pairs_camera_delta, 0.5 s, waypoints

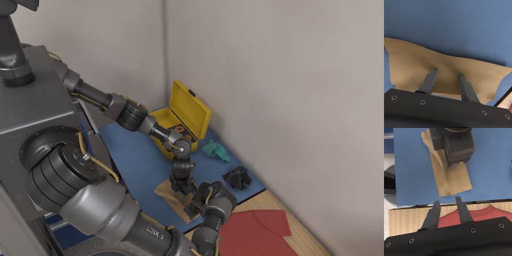R 11 328 1110, -16 47 87, 76 -49 41, 34. L -49 309 1268, -3 76 65, 67 50 -55, 46. Base. Camera 1072, 3 -76 -65

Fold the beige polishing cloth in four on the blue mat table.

R: position x=+0 y=+0 z=+1 | L: position x=+0 y=+2 z=+1 rotation rx=+0.1 ry=+0.0 rz=+0.0 grip=-4 | base forward=+0 left=+0 turn_left=+0.0
